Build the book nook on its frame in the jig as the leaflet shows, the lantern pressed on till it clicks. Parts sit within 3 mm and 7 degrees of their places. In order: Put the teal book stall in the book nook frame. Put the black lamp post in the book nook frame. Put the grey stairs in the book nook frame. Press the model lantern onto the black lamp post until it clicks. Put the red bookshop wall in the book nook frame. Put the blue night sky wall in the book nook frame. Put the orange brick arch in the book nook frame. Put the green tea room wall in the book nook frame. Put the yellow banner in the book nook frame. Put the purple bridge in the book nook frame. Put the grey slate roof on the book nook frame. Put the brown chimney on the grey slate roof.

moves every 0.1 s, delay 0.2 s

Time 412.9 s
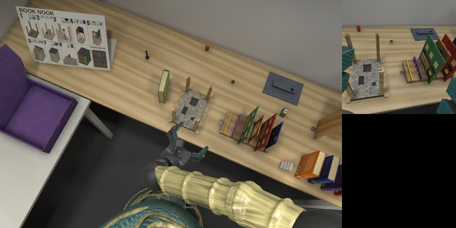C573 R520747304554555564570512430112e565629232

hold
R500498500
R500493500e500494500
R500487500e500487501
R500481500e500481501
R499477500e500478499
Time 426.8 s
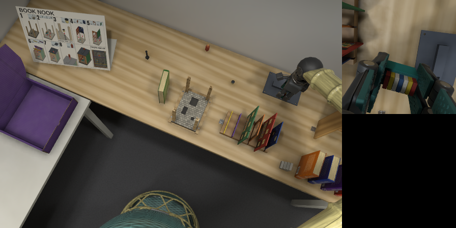C573 R625781364501600499555500584039e639661262

R451498493499498501500
R446507489499497501500
R443514486500496500500
R442516484500496500500
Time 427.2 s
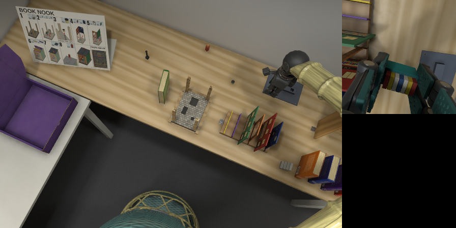C573 R608775363501600499553500585039e636657264

R441516484500497501500
R442516484500497501500e479495522
R442516484500497501500e476495524
R441516484500497501500
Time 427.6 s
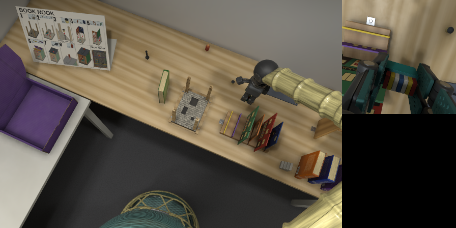C573 R583782357502600499548500588039e629654272

R442517486500497501500
R444519487500497500500
R446522492499497500500
R448526498
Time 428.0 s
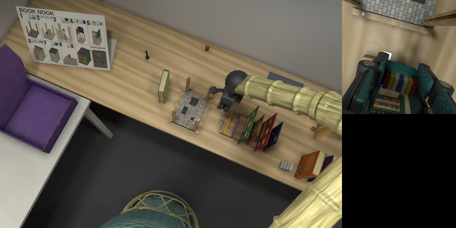C573 R555790350501600500544500590039e614653287

R450531504500499501500
R454535508501499501500
R461535511
R467534513
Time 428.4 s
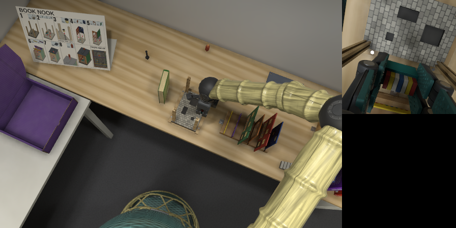C573 R533802350501600499541501591039e598661302

R475529511
R482522508
R490514505
R496508502e493505504
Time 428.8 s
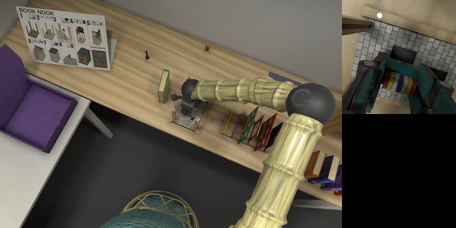C573 R520816355501600499541501591039e587672311

R499503501e495501502
hold
hold
R500500500
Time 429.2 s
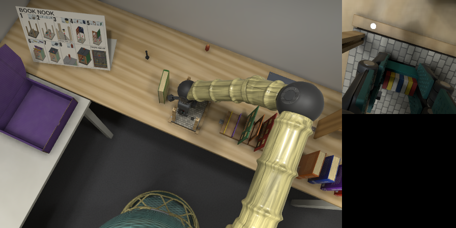C573 R518819356501600499541500591039e585673312

hold
hold
hold
R500500499
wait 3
R500500500
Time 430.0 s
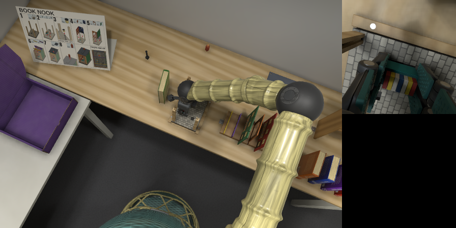C573 R518820356501600500541500591039e585673312

R501502500
R501503500
R500503500501500501500
R500504500
R500504500
R500505500
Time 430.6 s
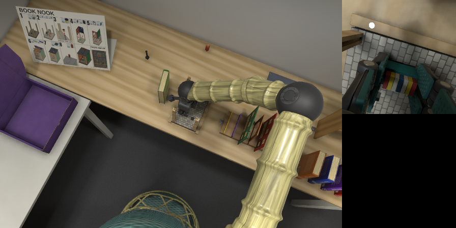C573 R519821356500600500541500591039e586674312

R500505500
R500505500
R500504500
R500503500
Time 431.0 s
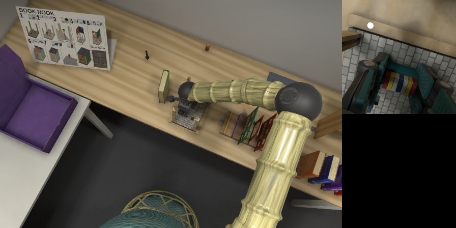C573 R519823356500600500541500591039e585676312

R500500500
hold
hold
hold
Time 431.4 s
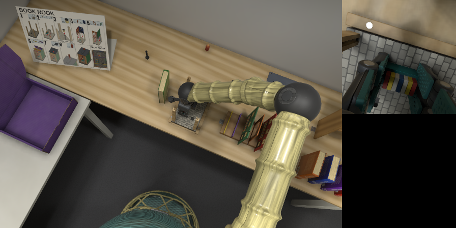C573 R519824356500600500541500591039e585676312

hold
hold
R500500500500500500511
hold
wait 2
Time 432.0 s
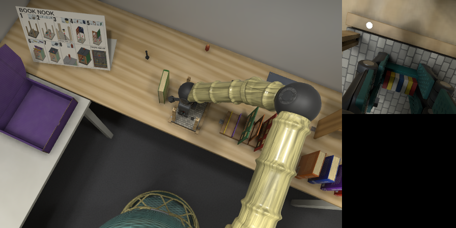C573 R519824356500600500541500591050e585676312

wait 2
R497495501
R494489502
R490480504
R485471506
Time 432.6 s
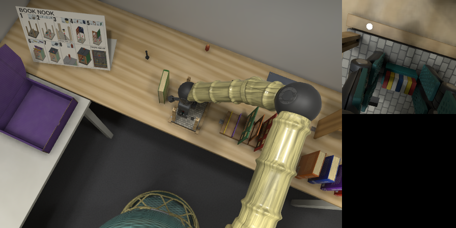C573 R518821357500600500541500591050e585675312

R480461509
R476453510
R473449511
R473448513500499500495
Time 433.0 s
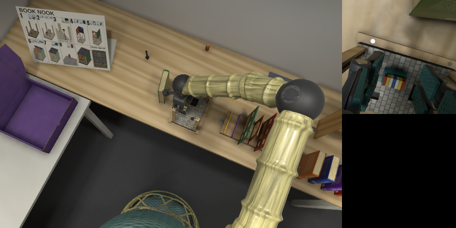C573 R510806360500600501541499591050e583666311

R475452518500499501500
R479460524501498504492
R484469534503497507500e504501499
R489477543504496510500e510514501
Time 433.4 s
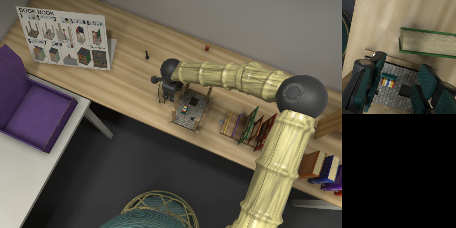C573 R499785368498600501539500592041e580659309

R492486550505494514500e517529503
R496493558506493517500e521543504
R499497562506493518500e519552505
R499499563506493519500e513558506
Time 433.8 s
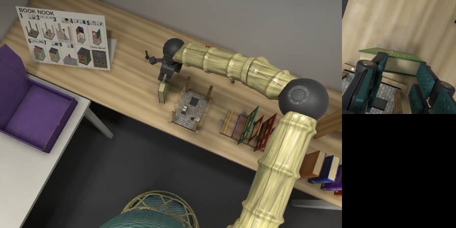C573 R495778386482598506533500594041e584664310

R499501561506494519500
R498505558505494518500
R496513551504495515500
R492523541504496512500
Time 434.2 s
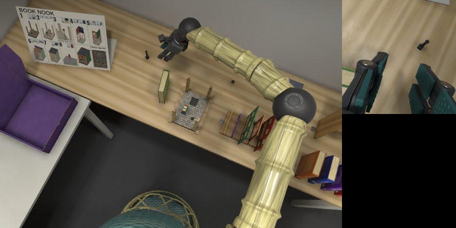C573 R495777415453588509521501598041e587695314

R487534529503497509500
R485543520502499506500
R484550511502500503500
R483553505
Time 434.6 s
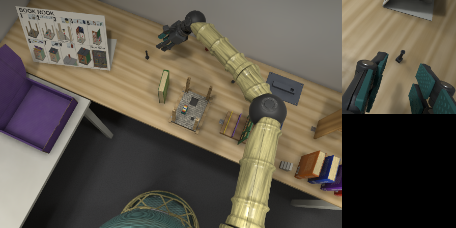C573 R490790429441580508516501599041e574716318

R484547502
R487538501
R491526501
R494517500
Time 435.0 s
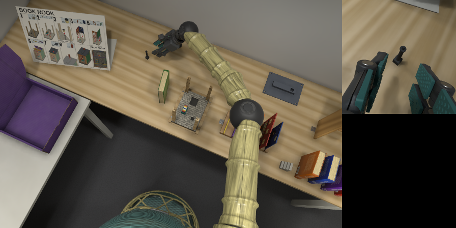C573 R484809431440579509516500599041e563729319

hold
R499502500
hold
hold
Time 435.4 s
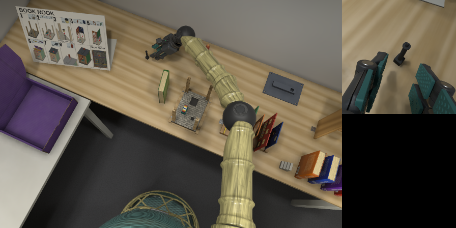C573 R483814431440579510516500599041e560732319

R499502500
R497504500500499500500
R494508501
R491511502500498500500
R488514502500497500500
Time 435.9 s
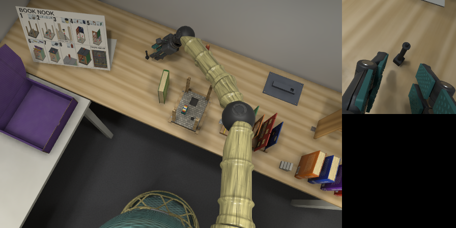C573 R482815431440579509515500599041e558733319

R486516502500497500500
R488515502500497499500
R490513501500497499500
R493509501
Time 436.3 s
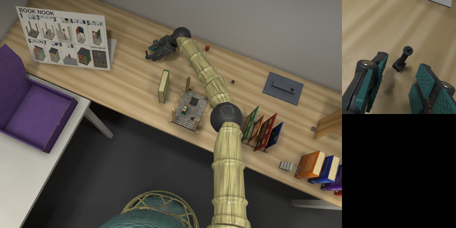C573 R477821432439579507511500599041e544739319

R496505501
R498503500
hold
hold
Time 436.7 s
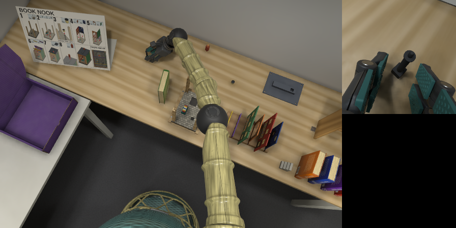C573 R474825433440580505509500600041e537741319

R500499500500499500460
hold
R499500500500500500500
hold
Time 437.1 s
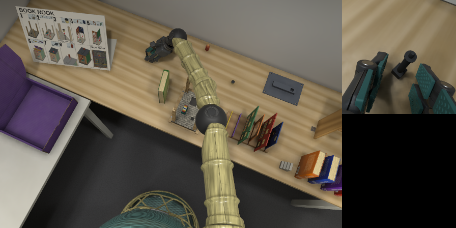C573 R474825433440580505508500600037e535741319

hold
hold
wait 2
R500497500
R501493500
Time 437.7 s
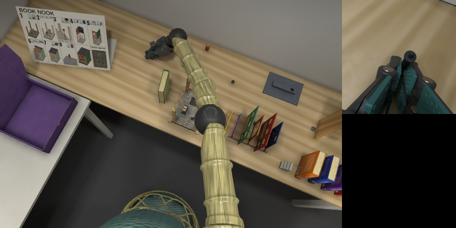C573 R474825433440580505508500600007e535741319

R503484500
R506474499
R509462499e537473504
R511454499e537468504
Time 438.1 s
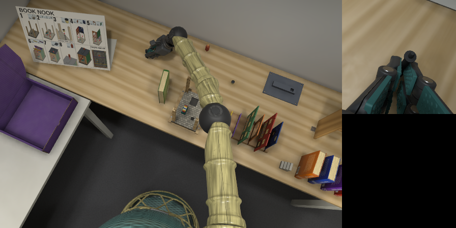C573 R475819433440580505509500600007e544737320

R513446498e537465503
R514443497e536465500
R516443494e536465499
R518448489499499501500e538467495
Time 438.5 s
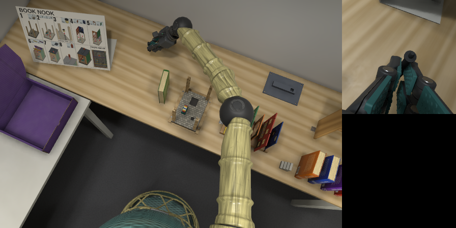C573 R480797432440580506509499600007e560722321

R519458480499498501500e543472491
R520468470e548476488
R521480459500497501500e555480481
R523488451500496501500e556485478
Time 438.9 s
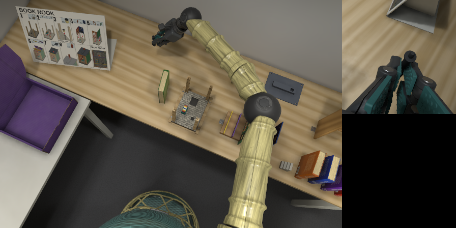C573 R487781425440580505508500600007e573711319

R523496445499495501500e554489474
R523500442498495501500
R524498442499495501500
R523501440499495500500
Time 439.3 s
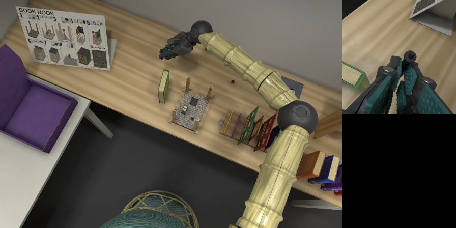C573 R497776404439579503503499600007e597704309

R524499442499496500500
R524500442499496500500
R523500442499495500500
R523501443499495500500
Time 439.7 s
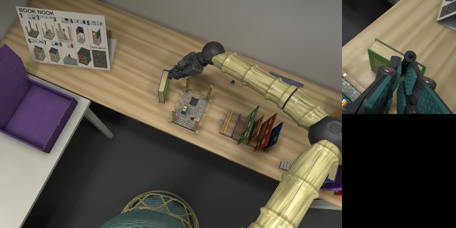C573 R508777375439579499497499600007e622699291

R524506447499496500500
R523513454499496500500
R522522465e521507475
R522533475499498500500e515511481
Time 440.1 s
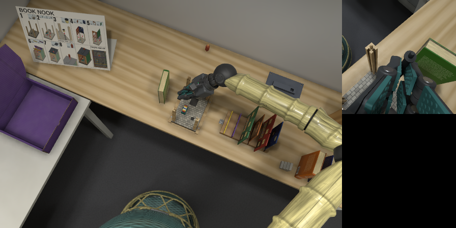C573 R517778355439579496492499600007e634698280

R521544486
R520550495499499500500
R518550500
R516549501
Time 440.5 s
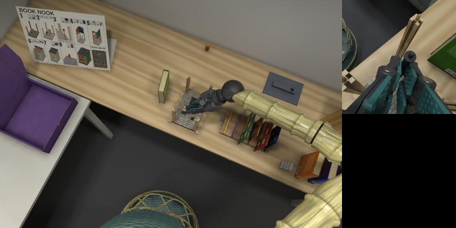C573 R527796345439579493489500599007e641707270

R512540501
R509530501
R505519500
R502510500
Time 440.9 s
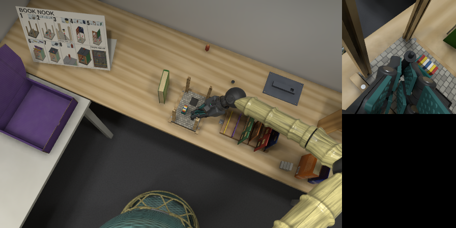C573 R532814346439579493489501599007e640717270

R500504500
hold
hold
hold
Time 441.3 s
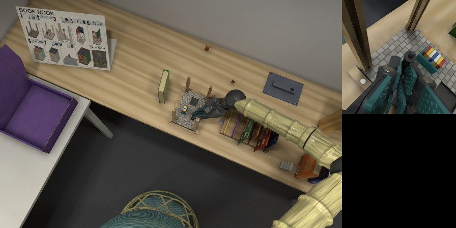C573 R533817346439579493489500599007e640718270

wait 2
R499502500500499499500
R498504500501498498500
R498505501501498498500
R498505501
R499504500
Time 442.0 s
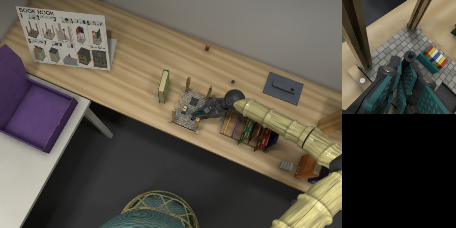C573 R533818346441580493487500599007e639718271

R500504500
R500504500
R499504500
R500504500
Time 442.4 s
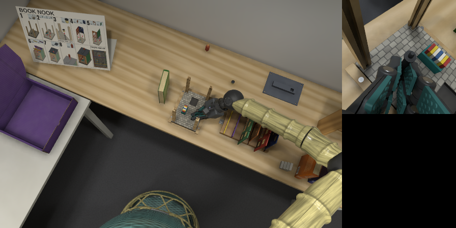C573 R533820346441580492487500599007e639719272

R500505500
R500504500
R500503500
R500500500
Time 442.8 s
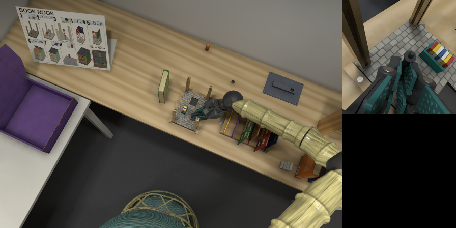C573 R532822346441580492487500599007e638720272

hold
hold
hold
hold
hold
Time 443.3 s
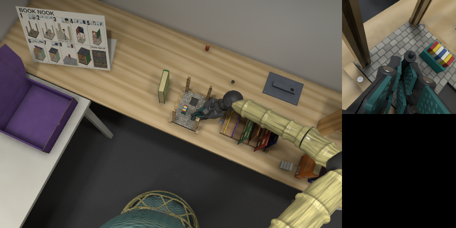C573 R533822346441580492487500599007e638720272

R500500500500500500515
hold
hold
hold
hold
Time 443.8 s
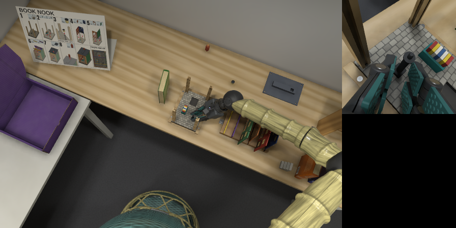C573 R533822346441580492487500599022e638720272

hold
R501494500
R504485500
R507470501
R510458501
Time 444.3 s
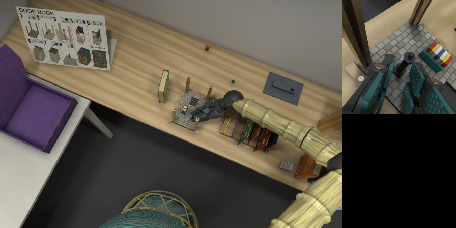C573 R533820346441580492487500599022e639719271

R514445501
R516437501499501499504
R518438499499503499500
R519446497499506500506
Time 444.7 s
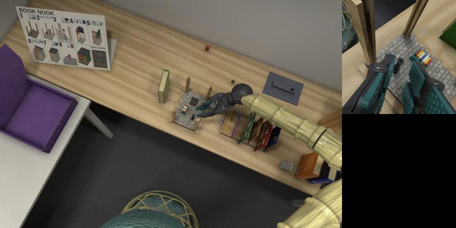C573 R540796347441581493488500599025e645706265

R521459494499512500500
R522472491499517499504
R524484488499523499500
R525493486500527499504
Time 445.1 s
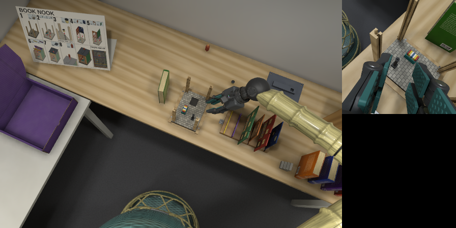C573 R547779345442581501502500600034e650698256

R525498484500529498500
R525499484499530498505
R525499484499530499500
R525499484499530499504
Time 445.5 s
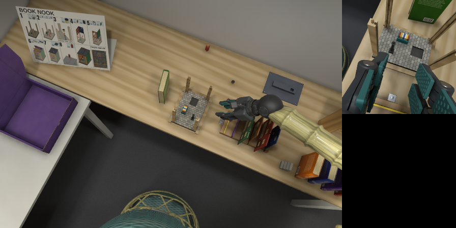C573 R560776338450583526546500589045e659689234

R526499483499530498500e508499466
R526499484498530498504e507505469
R526500484498530499500e507508469
R525500484498530499505e505510474
